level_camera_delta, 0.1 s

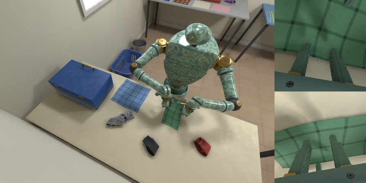R 272 923 468, 34 92 -17, 42 1 91, 34. L 358 924 427, -20 98 10, 42 -1 91, 34. Base. Camera 960, 1 83 56, 100 -1 0

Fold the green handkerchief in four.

R502513501500500498500 L498513498500500501500 B500500500
